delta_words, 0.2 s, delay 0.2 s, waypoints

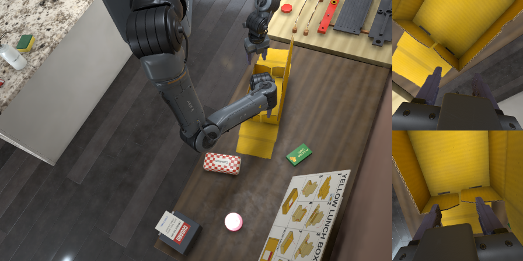R 74 1130 644, -1 100 0, 96 1 -29, 66. L 82 1096 900, -2 100 -2, -97 -2 -26, 59. Base. Camera 2015, -15 88 45, 99 17 0

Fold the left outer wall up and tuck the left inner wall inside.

R right 1 down 7 near 2 tipaway 0 close 1 L right 34 down 2 away 52 ccw 17 tipleft 1 B500500500
